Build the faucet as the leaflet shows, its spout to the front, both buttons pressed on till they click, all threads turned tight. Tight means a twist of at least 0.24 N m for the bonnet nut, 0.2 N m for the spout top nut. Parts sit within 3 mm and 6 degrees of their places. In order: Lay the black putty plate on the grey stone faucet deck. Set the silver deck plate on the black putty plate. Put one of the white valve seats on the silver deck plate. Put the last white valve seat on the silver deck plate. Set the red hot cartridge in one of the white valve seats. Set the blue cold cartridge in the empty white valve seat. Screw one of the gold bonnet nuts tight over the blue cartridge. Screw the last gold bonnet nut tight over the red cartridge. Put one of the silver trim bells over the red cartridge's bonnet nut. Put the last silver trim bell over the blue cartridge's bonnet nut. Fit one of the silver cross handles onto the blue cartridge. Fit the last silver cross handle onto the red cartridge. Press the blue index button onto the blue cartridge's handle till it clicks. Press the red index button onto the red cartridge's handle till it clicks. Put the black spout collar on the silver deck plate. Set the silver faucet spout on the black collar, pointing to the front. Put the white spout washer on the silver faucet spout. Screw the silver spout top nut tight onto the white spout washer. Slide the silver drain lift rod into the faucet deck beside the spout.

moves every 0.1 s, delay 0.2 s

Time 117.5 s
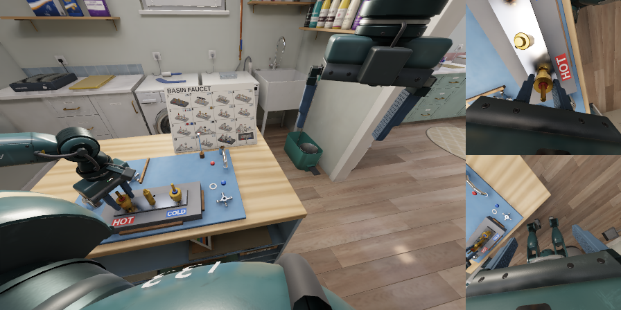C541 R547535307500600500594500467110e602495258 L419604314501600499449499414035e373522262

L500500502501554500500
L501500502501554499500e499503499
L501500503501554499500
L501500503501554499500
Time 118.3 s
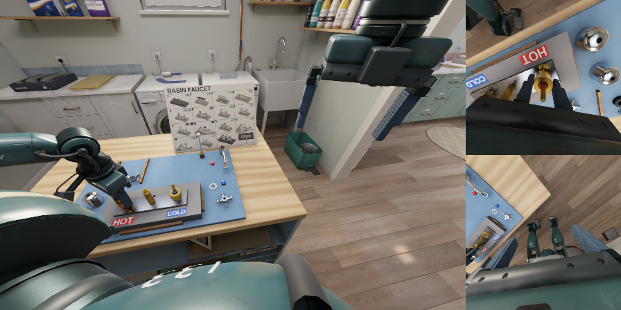C541 R547535307500600500594500467110e602495258 L419604314500600499415501553035e373522262

L502500502501554498500e499503498
L502500502500554499500
L502500502500554499500
L502500502500554499500
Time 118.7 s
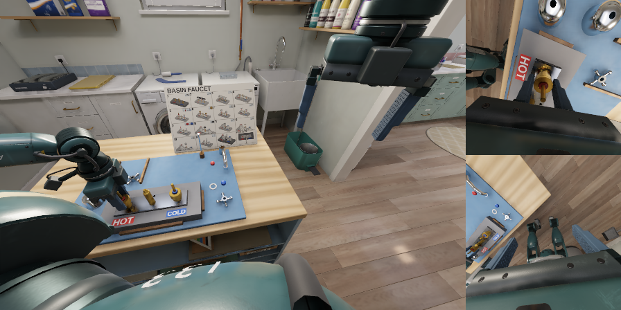C541 R547535307500600500594500467110e602495258 L419604314500600499480501598035e373522262

L502500501500554499500
L502500501500553498500
L502500501500553498500
L502500501500554499500e499504500
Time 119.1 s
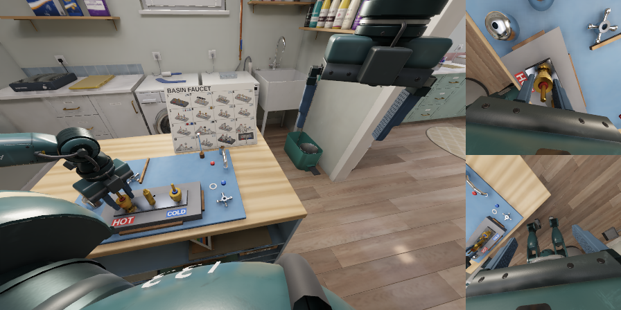C541 R547535307500600500594500467110e602495258 L419604315500600499556500583035e373521262

L502500501500555499500
L502500501500554499500
L501500501500552499500
L501500501500544499500
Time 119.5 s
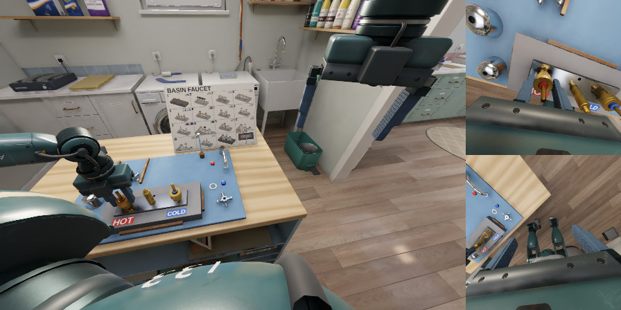C541 R547535307500600500594500467110e602495258 L419604315500600499598500517035e373522262

L501500501500533499500
L501500501500519499500
hold
hold
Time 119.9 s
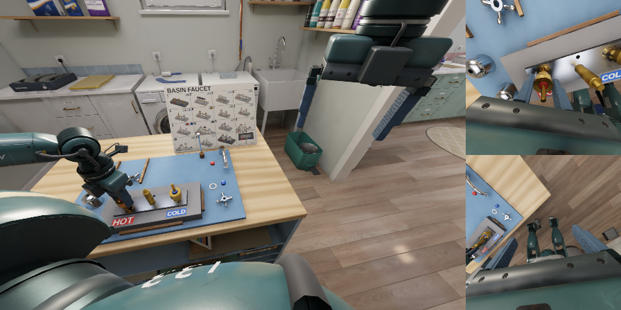C541 R547535307500600500594500467110e602495258 L419604315500600499592500461035e373522262

L501500501500500499510
L501500501500500499508
hold
hold
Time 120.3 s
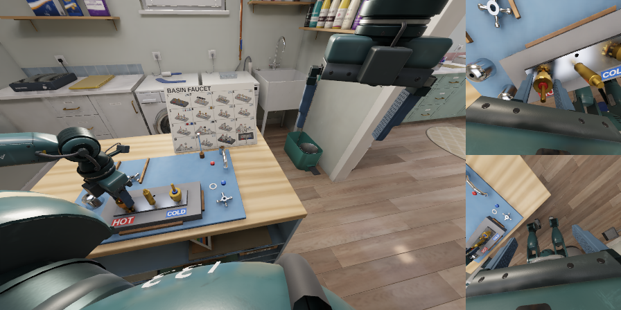C541 R547535307500600500594500467110e601495258 L419604315500600499591499459044e373522262

L500500500500498500500
L500500500500488500500
L500500500500476500500
L500500499500462500500
L500500499500452501500e499502499
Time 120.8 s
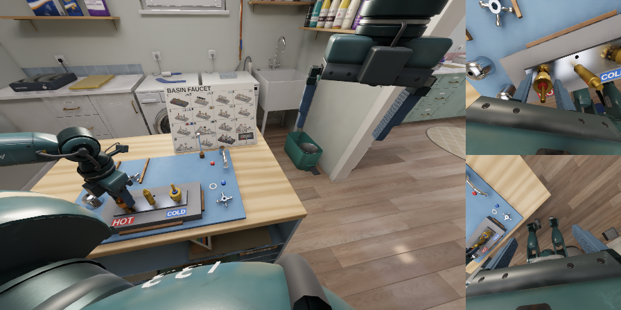C541 R547535307500600500594500467110e602495258 L419604315501600499594499466043e373522262

L500500500500449501500
L500500501500448500500
L500500500500447500500
L500500500500447500500
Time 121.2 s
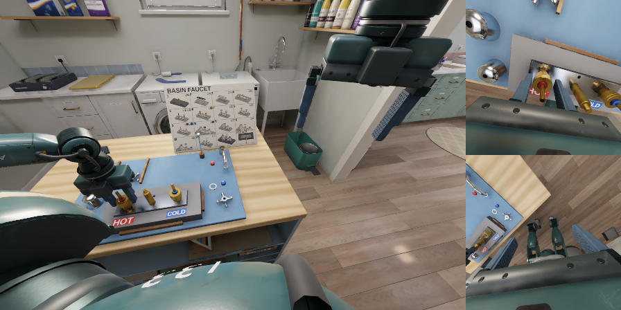C541 R547535307500600500594500467110e602495258 L419604315500600499595500531043e373522262

L500500500500448500500
L500500500500447501500e499503499
L500500500500448501500
L500500500500448500500
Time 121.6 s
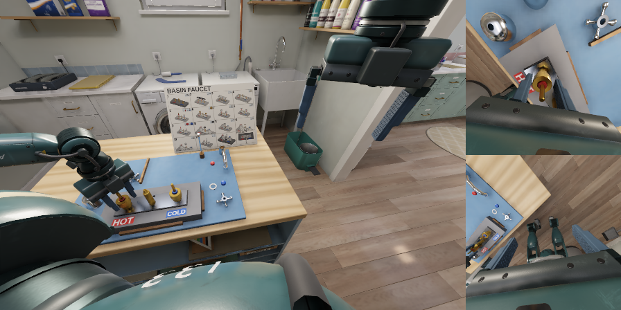C541 R547536307500600500594500467110e602495258 L419604315501600499552500585043e373521262

L500500500500448500500
L500500500500448500500
L500500500500448500500
L500500500500448501500
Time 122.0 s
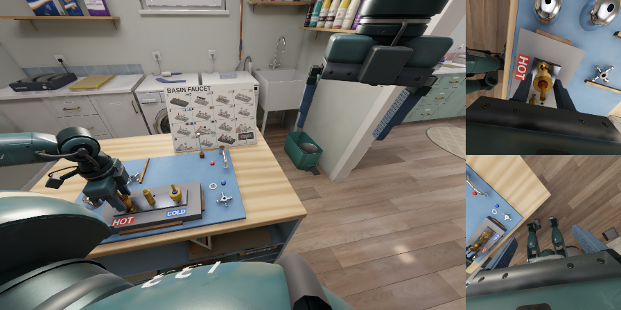C541 R547535307500600500594500467110e602495258 L419604315501600499466501594043e373522262

L500500500500447501500e499503500
L500500500500447500500
L500500500500447500500
L500501500499447500500
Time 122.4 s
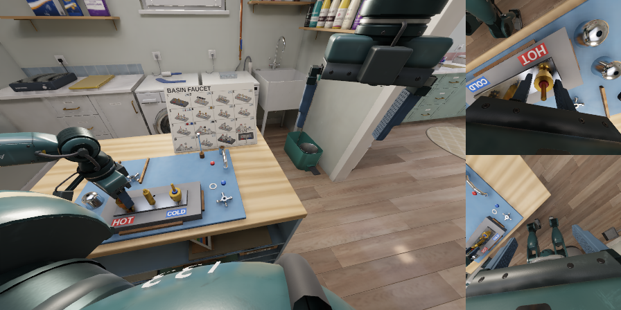C541 R547535307500600500594500467110e601495258 L419604315501600499409501542043e373522262

L500500500500447500500
L500500500500448501500
L500500500500448501500
L500500500500448500500e499503498
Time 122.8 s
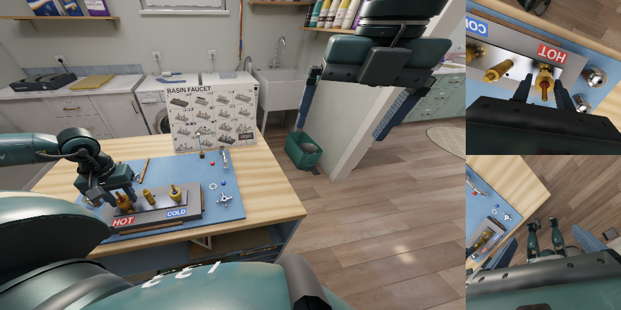C541 R547536307500600500594500467110e602495258 L419605315501600499407501463043e373522262

L500500500500448500500
L500500500499449500500
L500500500499457501500
L500500500500468501486
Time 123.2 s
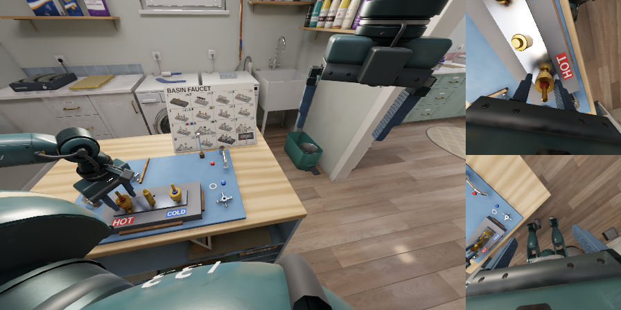C541 R547535307500600500594500467110e602495258 L419604315501600500461500408043e373522262

L500500500500483500500
L500500500500495500500
hold
L500500501500502500500
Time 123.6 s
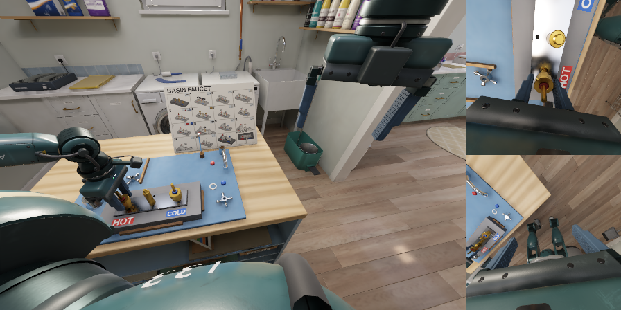C541 R547535307500600500594500467110e602495258 L419604315501600499509499400036e373522262

L500500501501512500493
L500500501501525499504
L500500502500539499500
L500500502500549500500
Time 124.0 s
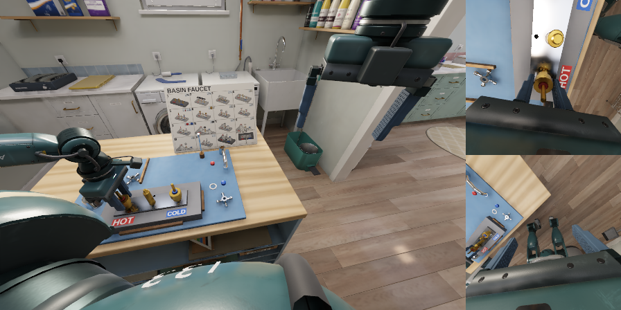C541 R547535307500600500594500467110e602495258 L419604314501600499502499400035e373522262

L500500502501552500500e499503499
L500500502501553499500
L500500502500553499500
L500500502501553499500
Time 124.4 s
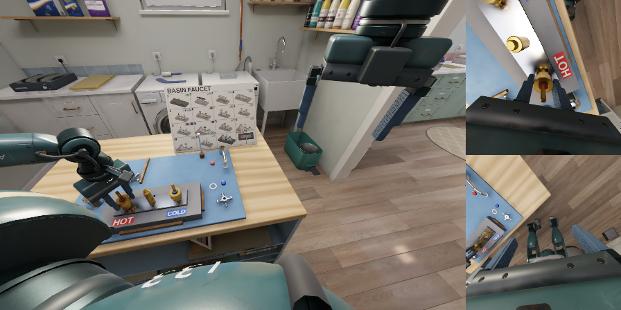C541 R547535307500600500594500467110e602495258 L419605314500600499440499420035e373522262

L501500502501553499500
L501500502501553499500
L501500502501554499500
L501500502500554498500e499503499
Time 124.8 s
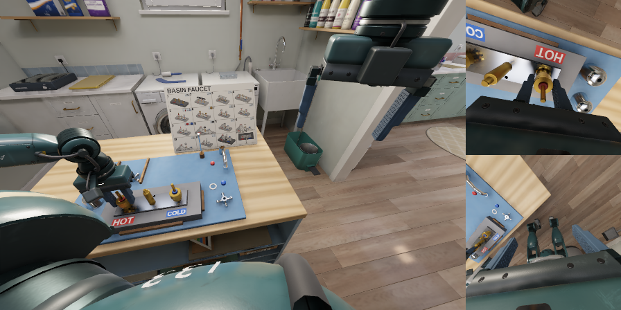C541 R547535307500600500594500467110e602495258 L419605314500600499403500478035e373522262

L501500502500554498500
L502500502501553498500
L502500502501554498500
L502500502500553499500
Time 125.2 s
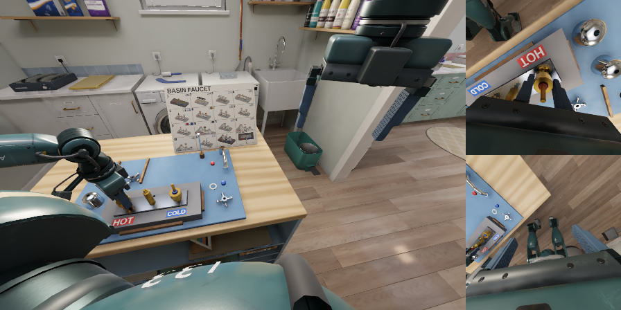C541 R547535307500600500594500467110e602495258 L419605314500600499422501563035e373522262

L502500502500553499500
L502500502500553499500
L502500502500554499500e499503500
L502500501500554499500
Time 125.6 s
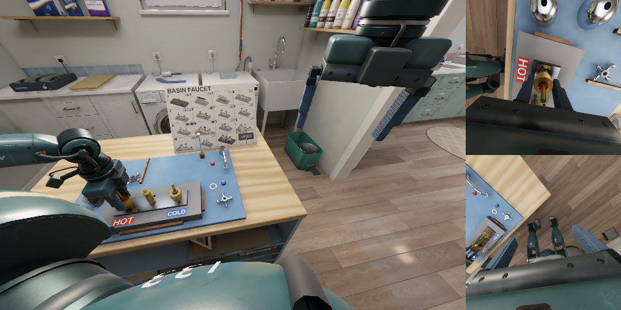C541 R547535307500600500594500467110e602495258 L419605315500600499491501600035e373521262

L502500501500553499500
L502500501500553499500
L502500501500553499500
L502500501500553499500e499502499
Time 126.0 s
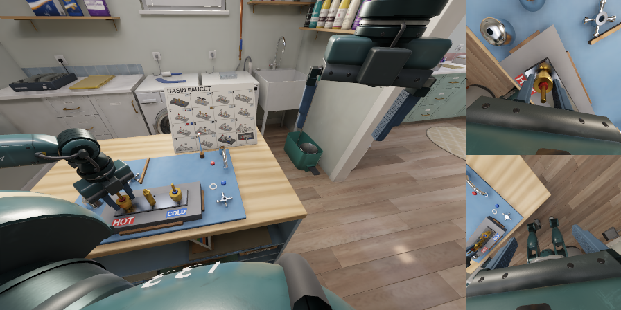C541 R547536307500600500594500467110e602495258 L419605315500600500565500576035e373522262

L501500501500553499500
L501500501500552499500
L501500501500543499500
L501500501500533499500
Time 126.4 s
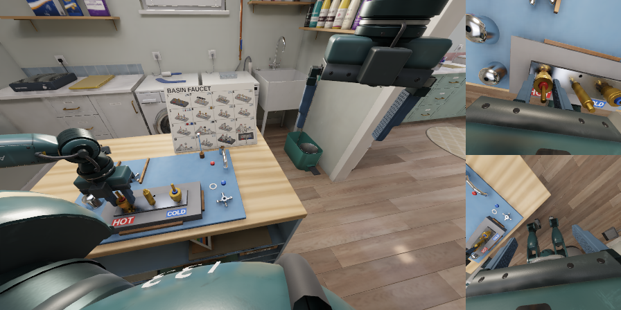C541 R547535307500600500594500467110e602495258 L419605315500600499600500506035e373522262

L501500501500518499500
L501500501500507499500
hold
hold
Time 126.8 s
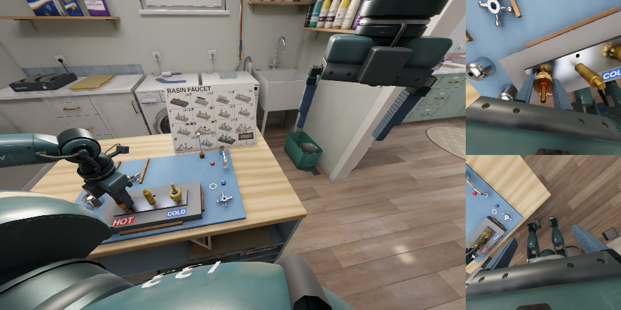C541 R547535307500600500594500467110e602495258 L419605315500600499591500459035e373522262

L501500501500500499510
L501500501500500499508
hold
hold
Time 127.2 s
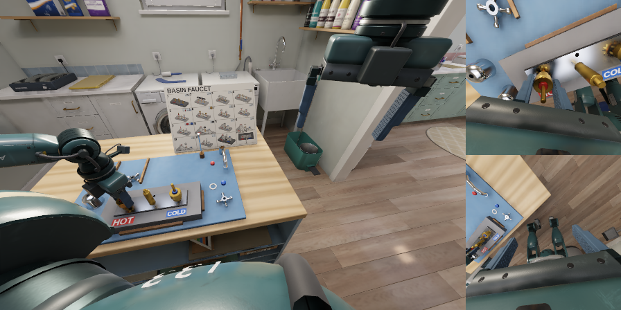C541 R547535307500600500594500467110e602495258 L419605315500600499591499458041e373522262

L500500500500498500500
L500500500500488500500
L500500500500476500500
L500500499500463500500e500502499
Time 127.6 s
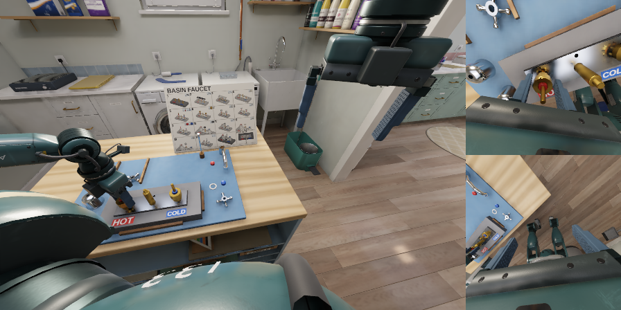C541 R547535307500600500594500467110e602495258 L419605315501600499591499459043e373522262

L500500500500453500500
L500500500499450501500
L500500500499449501500
L500500500500449500500
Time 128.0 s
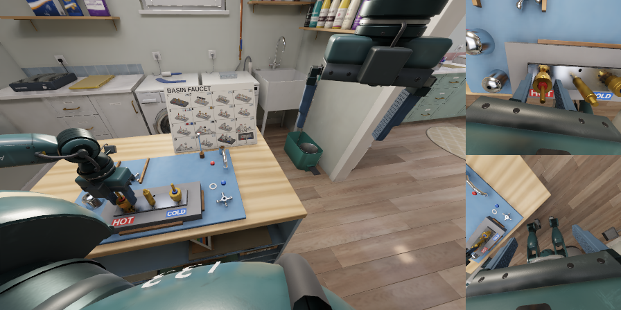C541 R547535307500600500594500467110e602495258 L419605315501600500600499510043e373522262

L500500500500449500500
L500500500500450500500e499501498
L500500500500449501500
L500500500500449501500
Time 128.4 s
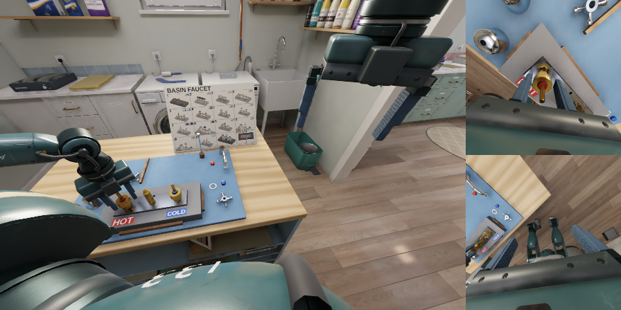C541 R547535307500600500594500467110e602495258 L419605315501600499564500577043e373521263

L500500500500450500500
L500500500500449500500
L500500500500449501500e499502499
L500500500500449501500
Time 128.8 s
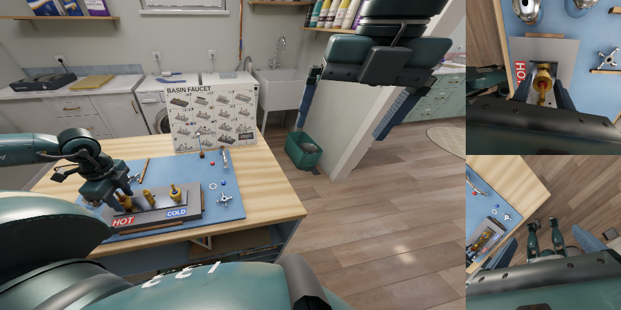C541 R547535307500600500594500467110e601495258 L419605315501600499492501600043e373522262

L500500500500451500500
L500500500500459500500
L500500500500470500484
L500500500500483500500
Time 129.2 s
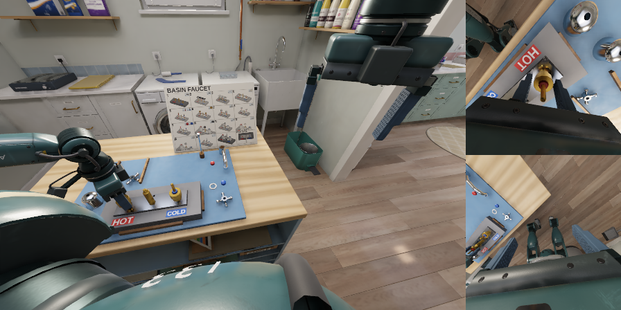C541 R547535307500600500594500467110e601495258 L419605315501600499425501566043e373522262

L500500500500494500500
hold
L500500500500502500500
L500500500500512500500
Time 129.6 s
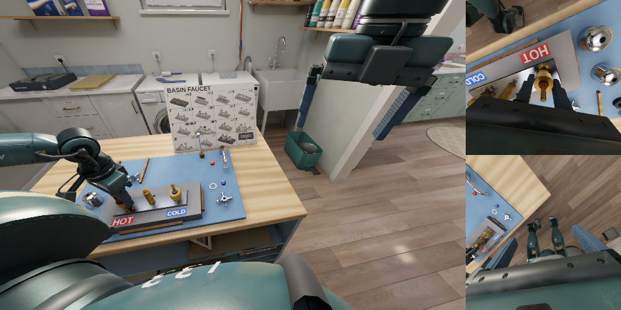C541 R547535307500600500594500467110e602495258 L419605315501600499409501542035e373521262

L500500500500524500490
L500500500500537500500
L500500500500546500500e499503500
L500500500500550500500
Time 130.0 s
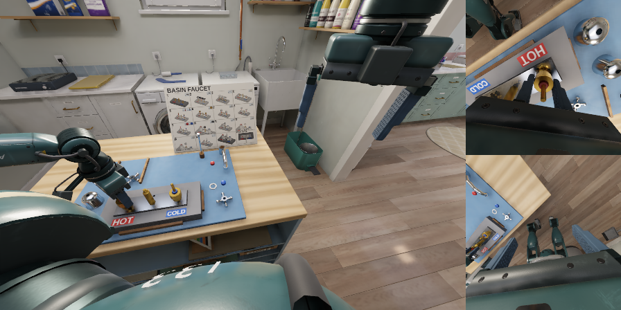C541 R547535307500600500594500467110e601495258 L419605315501600499419501558035e373521262

L499500500500551499500
L499500501500551499500
L499500501500551500500
L499500501500551500500
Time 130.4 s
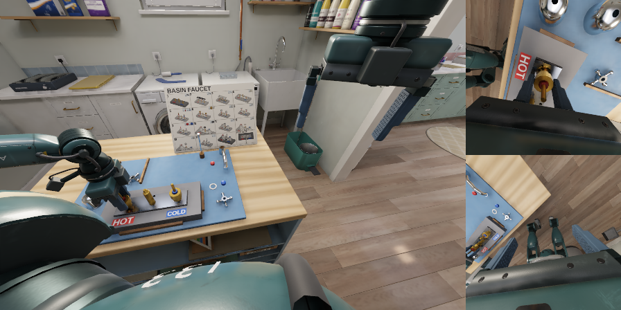C541 R547535307500600500594500467110e601495258 L419605315501600499479501598035e373522262

L499500502500551499500e499503499
L499500502500551499500
L499500502500550500500
L500500503501551500500
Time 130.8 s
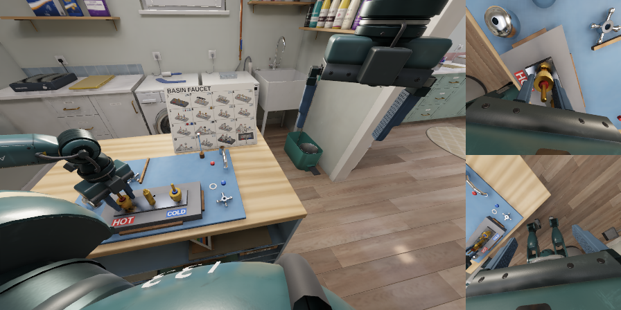C541 R547535307500600500594500467110e601495258 L419605314501600499554500584035e373522262

L500500503501550499500
L500500503501541499500
L500500503501532499500
L501500503501529499500
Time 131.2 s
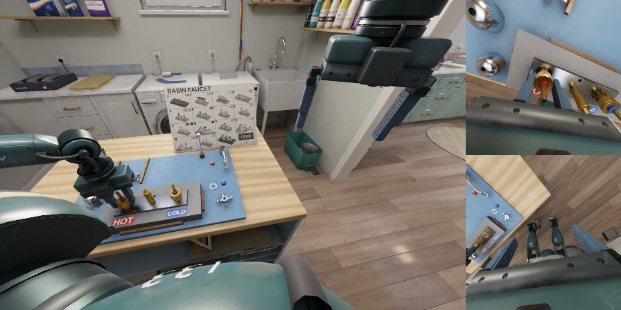C541 R547535307500600500594500467110e602495258 L419605314500600499597500524035e373522262

L501500503501525499500
L501500503501516499500
hold
hold
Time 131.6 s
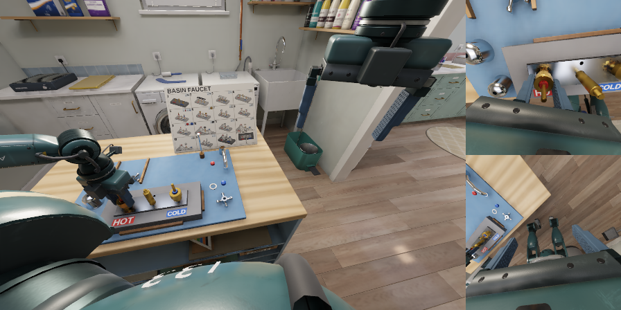C541 R547535307500600500594500467110e602495258 L419605314500600499598500479035e373521262

L501500503500506499500
L501500503500511499500e499504500
L501500502501508500500
hold
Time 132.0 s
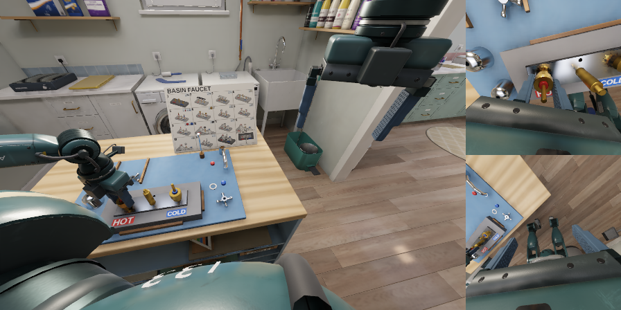C541 R547535307500600500594500467110e602495258 L419605314501600499596499471035e373521263

L501500501
hold
L501500501500501499500
L501500501500509499500
L501500501500517500500
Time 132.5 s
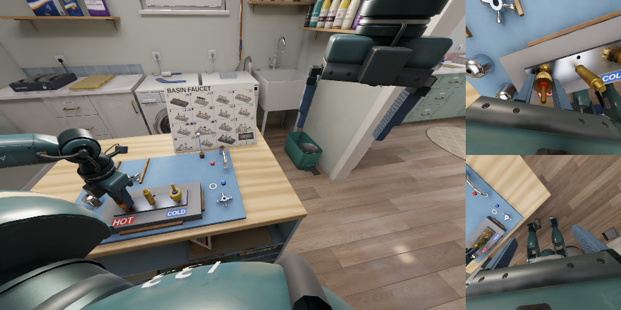C541 R547535307500600500594500467110e602495258 L419605315500600499593499464035e373522262

L501500500500513500500
hold
hold
hold
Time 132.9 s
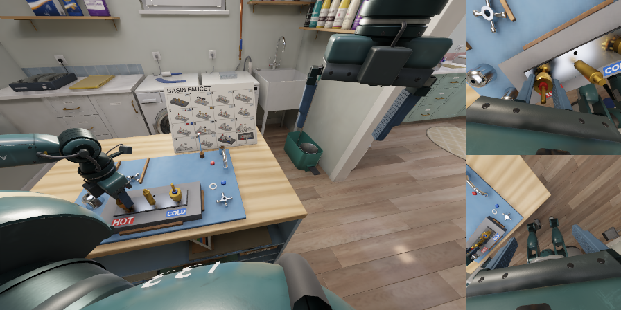C541 R547535307500600500594500467110e602495258 L419605315500600499587499450034e373522263

hold
hold
L501500499
hold
hold
L501500499500502499511
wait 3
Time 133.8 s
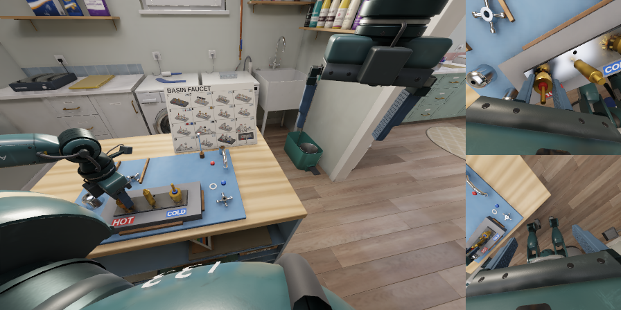C541 R547535307500600500594500467110e602495258 L419605315501600499586499449039e373522262

hold
hold
L499492500
L499483500500499500500
L499470500500497500500
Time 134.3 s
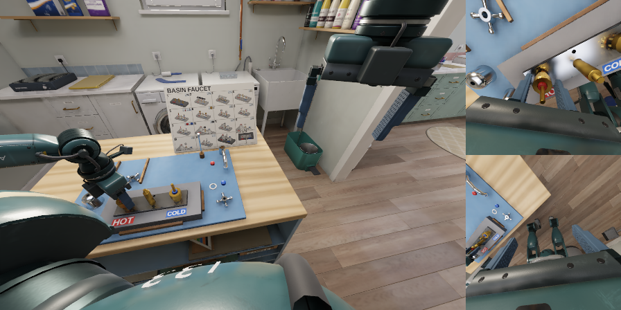C541 R547535307500600500594500467110e602495258 L419605315501600499586498449045e373522262

L497462498500493500518
L491467495500483501500
L486476493500471500500e502490477
L481488492500462500500
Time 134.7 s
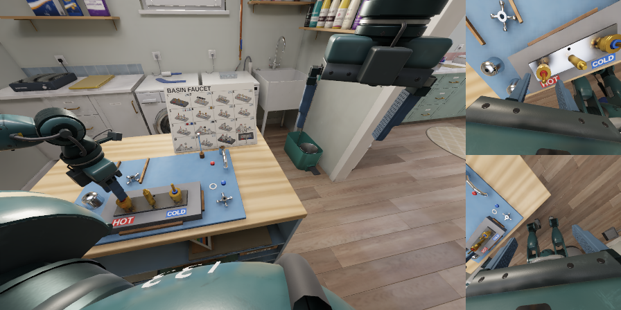C541 R547535307500600500594500467110e601495258 L418591314501600499590499456055e373519257

L478497491500458500500
L477502490500456500500
L477505490500456501500
L477507490500456501500
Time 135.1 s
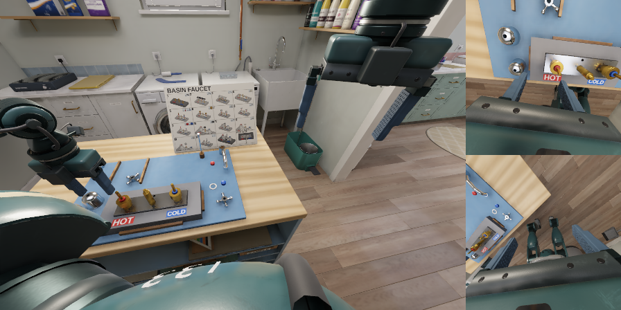C541 R547535307500600500594500467110e602495258 L411587311501600500600499505063e375513247

L477508490500456500500
L477511489500456500500
L479515490500458500500e504495492
L481522492500463500500
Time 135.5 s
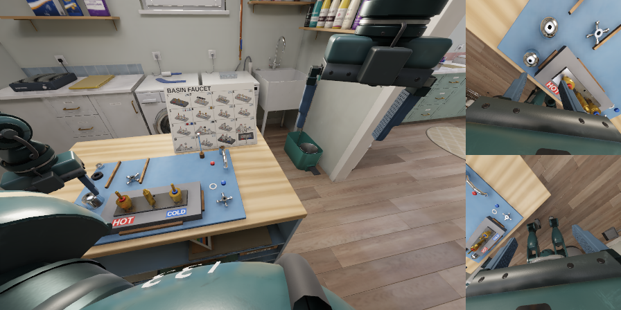C541 R547535307500600500594500467110e602495258 L399590306501600500569499572063e378507240

L485528493500471500500
L491526496500483501500
L497519499500494501500
L500510499500499500500
